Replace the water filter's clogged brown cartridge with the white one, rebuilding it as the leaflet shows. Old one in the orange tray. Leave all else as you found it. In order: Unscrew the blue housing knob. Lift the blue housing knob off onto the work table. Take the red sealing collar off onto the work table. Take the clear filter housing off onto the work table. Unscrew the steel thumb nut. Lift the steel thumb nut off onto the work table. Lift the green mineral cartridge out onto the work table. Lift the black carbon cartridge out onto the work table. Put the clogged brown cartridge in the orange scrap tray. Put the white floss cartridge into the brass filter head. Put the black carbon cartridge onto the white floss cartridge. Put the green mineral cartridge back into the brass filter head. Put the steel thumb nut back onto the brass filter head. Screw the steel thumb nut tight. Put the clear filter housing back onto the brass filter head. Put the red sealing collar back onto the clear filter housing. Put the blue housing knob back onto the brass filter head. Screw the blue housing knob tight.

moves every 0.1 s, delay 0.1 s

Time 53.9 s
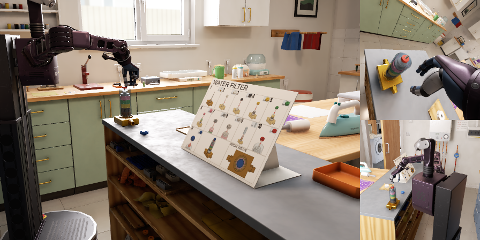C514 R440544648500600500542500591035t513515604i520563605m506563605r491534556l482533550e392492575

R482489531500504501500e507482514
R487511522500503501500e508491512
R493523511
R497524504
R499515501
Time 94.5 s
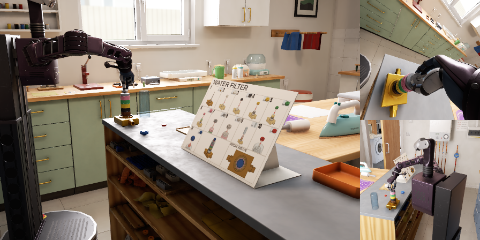C514 R434557660500600500479500598023t513521604i520557605m505556605r492535547l482535543e404503586

R498499500500469500500t500509498i499494499m500496499
R498499500500485500500t501501500i500499500m500499500
R498499500499495500500t501498500i500502500m500502500l500499501
R498500500499499500500t501496500i500504500m500504500r501500500
Rt500493500i500508500m500507500r500500501l500499502
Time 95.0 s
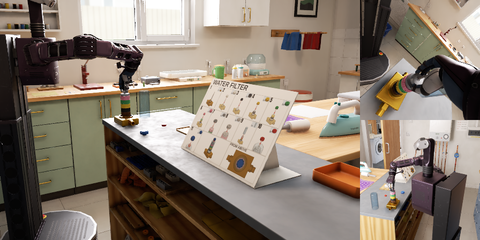C514 R434557659499600500445500584028t513519604i521559606m505559606r491535547l482535543e408504591

Rt500494500m500507499r501497503l501499503
Rt500497500i499503499r500499505
Rm500501500r500499503l501499505
R499499502500501500500r500500502
R499499501500511500500r500500502
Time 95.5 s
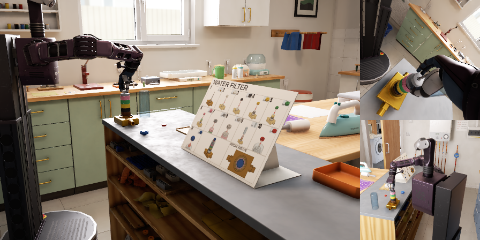C514 R434557659499600500445500584040t513513604i520565605m505566605r492534552l482533548e408504591

R499499501500524500500
R498500500499539499500r500500502l500500501e483489477
R498499500499549499500
R498499501500549499500r500500502e481478481
R499499502501544500500
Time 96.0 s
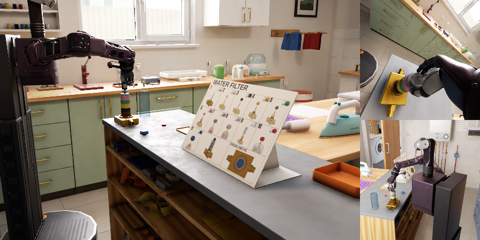C514 R434557659500600499501501600039t513513604i520565605m505565605r492534554l482533550e400498582

R499499502501540500500
R499499501500539501500e495495496
R498499501500539500500e499513494
R500500500500541500500
R501500501500548499500
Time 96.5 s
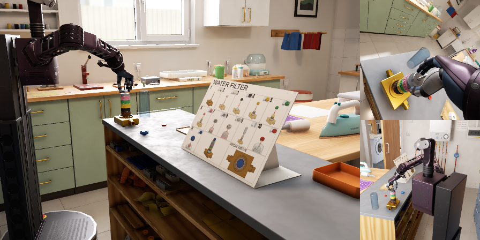C514 R433557659499600499565501576039t513513604i520565605m505565605r492534555l482533550e399496580

R501499502500554499500
R500499503500557499500e523485539
R500499503500557500500e522465554
R500499502499556500500e516454565
R500499500498557499500t500507500i500493500m500493500e508453570
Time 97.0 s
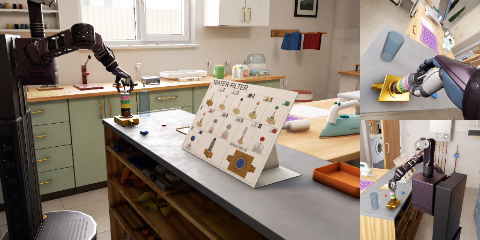C514 R433557660499600501600501492039t513513604i520565605m505565605r492534555l482533550e409486601

R499499499498558499500t500502500i500499501m500499500e501459570
R499499500499556500500t500508499i500497500m500496499r500500499l500500499e495466565
R499499501499547500500t500504500i500495500m500495500r499500500l501500500e492474555
R500498501499535500500i500495500m500495500l500500501e493485538
R500498501500519500500t500498500i500496500m500496500r500500501l500500501
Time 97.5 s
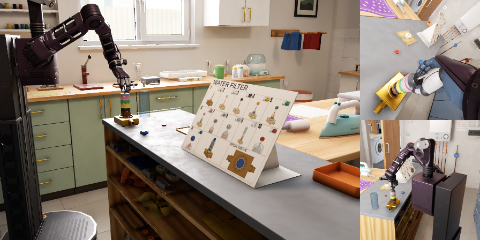C514 R433557659500600500555500416027t512519604i520559605m505559605r492534555l482533550e407471630

R499499500500503500500t501503500i500499500m500499500
R499500500500487500500t502510498i500497499m500496498r500500499l500500498
R499499500500473500500t502517496i499494498m500494497r500500497
R499498500500459500500t501517495i499493498m500494497l501500498
R499498500500449500500t500517495i499492498m500493498r500500498l501501498
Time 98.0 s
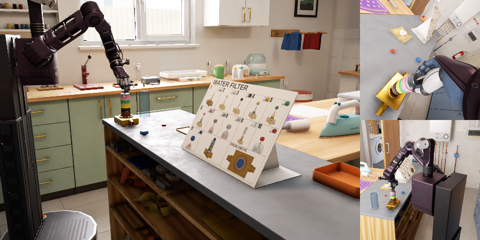C514 R434557659500600500566500425024t513520604i520557605m505557605r492534554l482533549e406469626

R499498501500445500500r500500498e496506449
R499498501501444500500t500516496r500500498l500500498e498524431
R499498501501443500500r500500498l500500498e496542421
R499498501501443500500e490551423
R499498501500444500500r500500498l500500498e484546436
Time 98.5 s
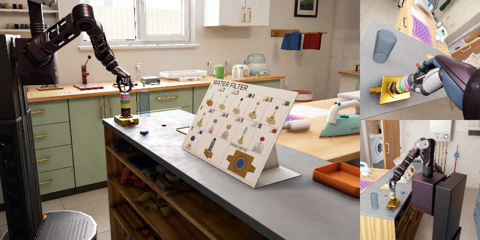C514 R434557659499600500599501513024t513521604i520558605m505557605r492533551l482534546e403482594

R499498501500445500500
R499498501501452500500
R499498501501458500500r500501498l500501498
R499498501501462500500e497512491
R499498501500462500500
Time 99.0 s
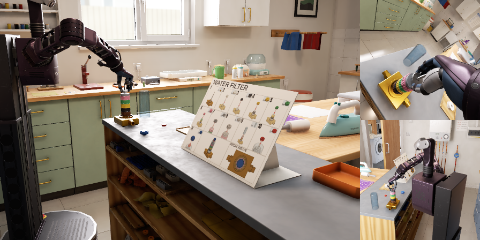C514 R434557659499600499555501584024t513521604i520558605m505557605r492534548l482534543e398490582

R499498501500460500500
R498498501500457500500t499514496m500492497r500501500l500501500
R498498501501451500500
R498498501501449500500
R498498501501456500500
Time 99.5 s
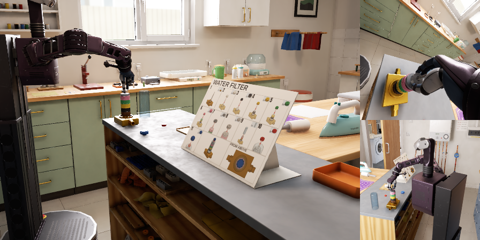C514 R434557659500600499482500598024t512522604i520558605m505557605r492535547l481535543e404502585

R498499502500469500500t501514496r499501499
R498500502500484500500
hold
R499499500
hold
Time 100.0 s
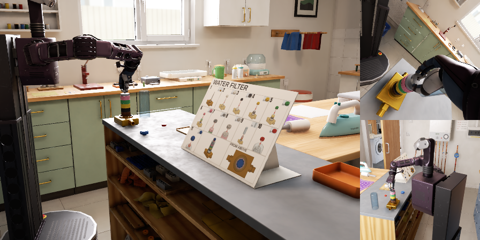C514 R434556659499600500447499585024t511521604i520557605m505557605r491536547l481536543e408504590

R499495501t503515496e499493500
R499486501
R499476501
R498470501
R498467501
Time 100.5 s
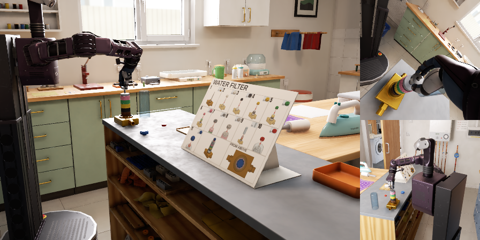C514 R434550659500600500448500585024t512521604i520558605m505557605r491536547l481536543e407500590

R499465501
R501465501500504500500e496483500
R505469499500510500500
R510484497499514500500
R516508495499517500500
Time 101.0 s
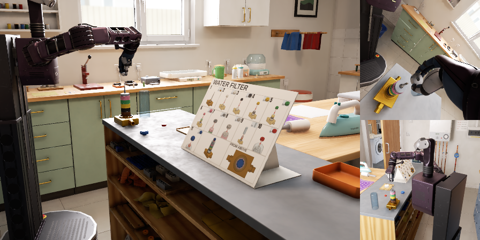C514 R435534659500600500455500590024t512521604i520558605m505557605r491536547l481536543e405493590

R522530494500519500500
R525542493500520500500e500516494
R526546493500520499500e501517496
R525547493500520499500e502517498
R525547493500520499500
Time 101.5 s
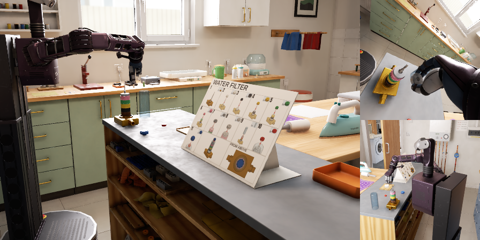C514 R447551655499600500488500599024t513521604i520558605m505557605r491536547l481536543e406501588

R525546493500520499500
R525546493500520499500
R524547492500520499500
R522548493500518499500e507520509
R518546495500514500500
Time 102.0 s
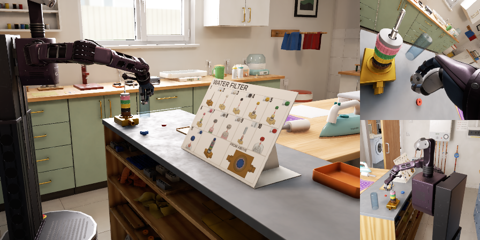C514 R461575651499600500523500597023t512521604i520558605m505556605r491536547l481536543e408512590

R513542497499510499500t501516496m500495499
R507535499499506499500
R502524500
R499512500
R499503501
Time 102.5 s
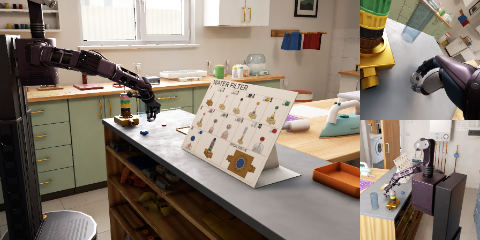C514 R466593649499600500535501594023t512522604i520558605m505556605r491536547l481536543e410521594

R499499501
hold
R499500501500501500500
R499503501
R498506501
R499507501
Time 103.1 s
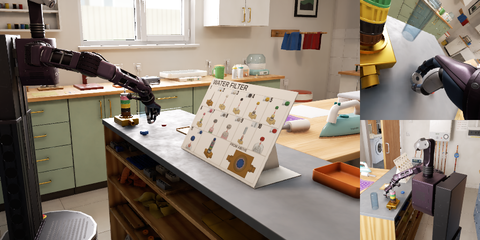C514 R466595649499600500536500593023t512522604i520558605m505556605r491536547l481536543e410522595

R499506501t502509498i499495499m500496499
Rt500502500i500499500m500499500
Rt500498500i500502500m500502500
Rt500497500i500504500m500504500
Rt500494500i500507500m500508500r500499501l500499501
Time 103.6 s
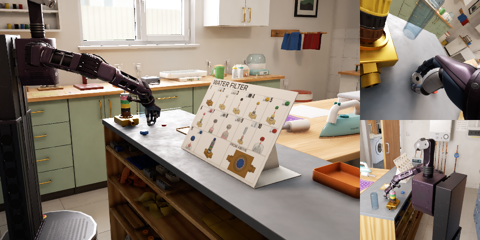C514 R466596649500600500536500593027t512519604i520559605m505558605r491536547l481536543e410523595

Rl501498504
Rt501496500i500502500r500499505l500499503
Rl501499504
R499495501t501497500i500502500m500503500l501499503
R498484500501500500500t500497500r501498503
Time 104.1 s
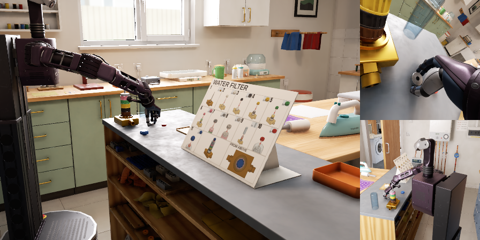C514 R466597649500600500536500593038t513514604i520565605m505565605r491534551l482534547e410523595

R495472500502502503500t500491500i500509500m500508500r500499503l500499502
R490463500503505507500t500490500i500510500m500509500e495476488
R486459500505507512500l500500501e496474489
R483459500506508514500r500501501
R481462500507509515500
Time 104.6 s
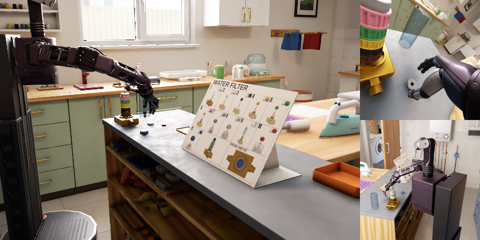C514 R461581649488599506542499591059t513503605i520576605m505575605r491533555l482533550e407512589

R481462500508510515500m500501500r500500501
R481463500509510515500
R481462500509509515500
R480464500509509514500
R480467501510509513500e486490484
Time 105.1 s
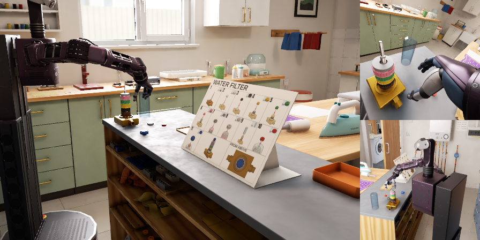C514 R451561650466591524557500582061t513502604i520576605m505576605r491534556l482533550e401506581

R480476503509508511500
R481493506506506508500
R485506508503503505500
R492507506
hold
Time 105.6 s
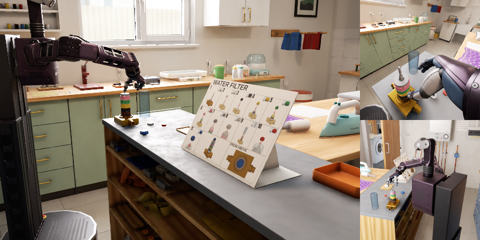C514 R442555652457582538566500575061t513502604i520576605m505576605r491534556l482533550e397505577

hold
hold
R495507503
R491514507499499499500
R489519509
R489519510
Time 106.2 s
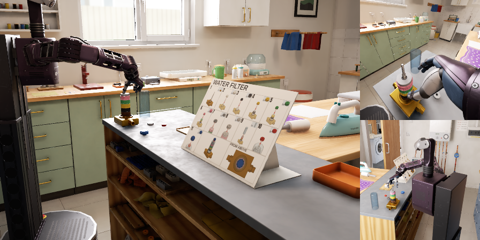C514 R440559654457582537565500576061t513502604i520576605m505576605r491534556l482533550e398507577

R488519510
R488519509t500506500i500494500m500494500
R490517509t500512500i500488500m500488500
R491515508t500512500i500488500m500488500
R494509505t500502500i500499500m500499500
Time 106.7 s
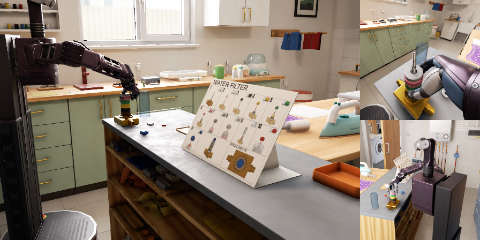C514 R435569658457582537565500576045t513510605i520568605m505568606r491534556l482533550e399511578

Rt501506499i499498499m500500499r500500499
Rt501513498i499495499m500495498r500500497l501500498
Rt501517497i499492499m500492498
R500497501t501515498
R500489501t501517497i499489499m500489498r500500498l501500498
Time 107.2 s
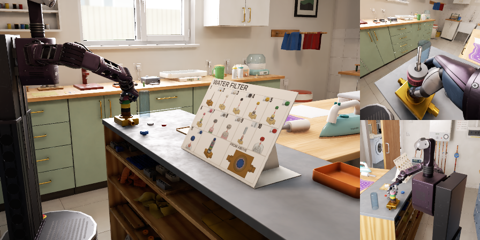C514 R434571659457582537565500576041t513513604i520567605m505567605r492534553l482533548e399511578

R499480501r500500498e498486499
R498473501t501518497r500500498l500500498
R498470501r500500498l500500498
R499469501
R499470501m499491498r500500498l500501498
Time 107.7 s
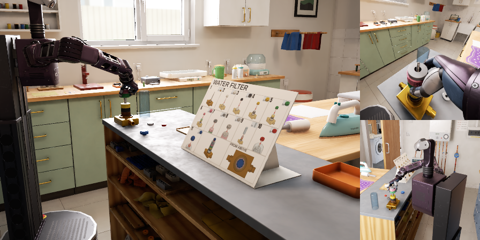C514 R434559659457582537565500576041t512513604i520566605m506566605r492533550l482533545e397504576

R499470501
R499470501
R499470501m500491498r500501499l500501499e496487498
R500470500500501500500e496485499
R503472496500503500500
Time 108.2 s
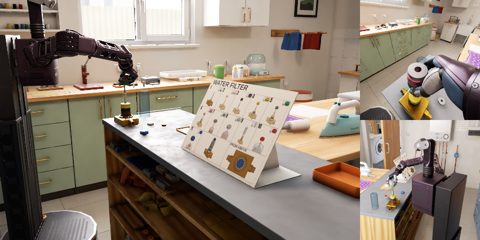C514 R434544659457582537565500576041t512513604i520566605m505566605r492534548l482534543e395497576

R508480490500507500500
R517500480500511500500r500501499
R524521473500513500500
R527533469500514500500
R527535469500514500500
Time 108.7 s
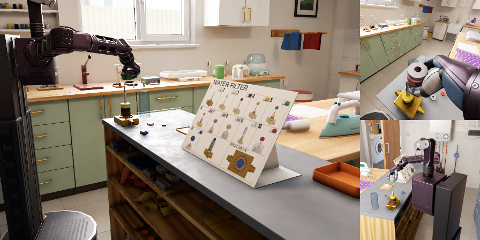C514 R442543650463582544576500564041t512513604i520566605m505566605r492535547l482534543e391500572

R526536470500514500500e497514495
R525537471500514500500e499516497
R522540474500513499500r499501499l500501500e501523498
R518544478499512499500e501524499
R512548486499511499500e503521503
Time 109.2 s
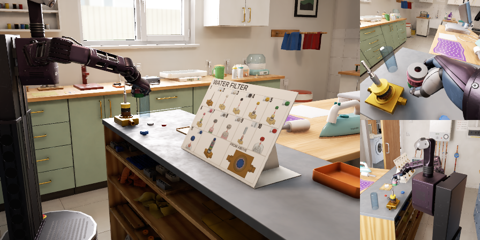C514 R456563635475582552589500545041t512513604i520566605m505566605r491536547l482535543e391510570

R506551493500509500500
R501549499500506500500
R499544500500504500500
R499535501
R499525501
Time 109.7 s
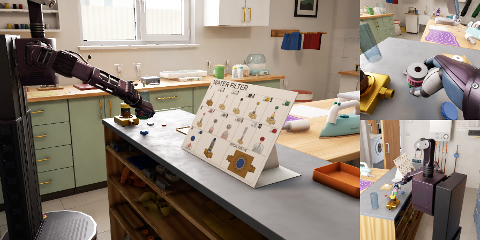C514 R459588632480582554594500534041t512513604i520566605m505566605r491536547l481535543e393522573

R499513501
R499504501
hold
R498499501
hold
R499503501
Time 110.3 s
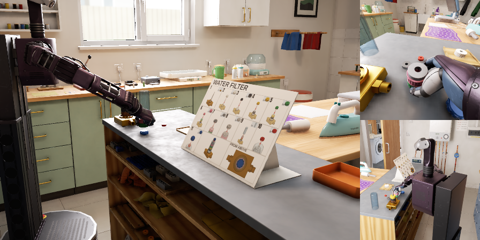C514 R458593632481582554594500533041t512513604i520566605m505566605r491536547l481535543e394525574

R499506501500501499500e497511500
R499508501
R499508500t501514498i500493499m500493499
Rt500505500i500498500m500498500
R499501501500499500500t500499500i500501500m500501500
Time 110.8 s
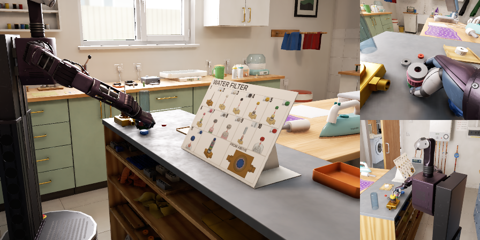C514 R459596632482582555595499533042t512512605i520566605m505566605r491536547l481535543e393529574

R499501501t500497500i500504500m500504500
Rt500496500i500505500m500506500
Rt500495500i500505500m500508501r500499503l501498502
Rt501497500m499508501l500499502
R500499500t501495500i500505500m499511501r500499506l500498504
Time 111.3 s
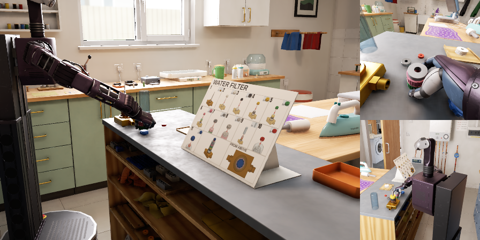C514 R458596632482582554594499533053t512506605i520572605m506571605r491535549l482534544e393529575

R501493496m499511500r500499503
R503485490m499509500l500500502
R504477486t500499500m501500500r500500502l501500501
R504473485m501496500l501500501
R503471485l501500501
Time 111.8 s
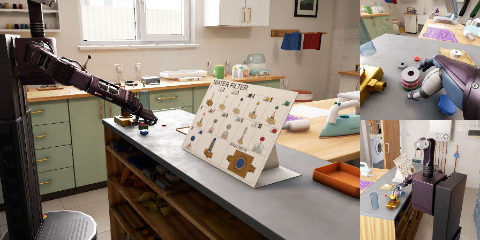C514 R460588626482582554594499533063t513502605i520576605m506579605r491534553l482533548e391525572

R500469489m500497500r500500502l500500501
R491467500l500500501
R481468513l500500501
R473471525
R469475532l501500501e490480491
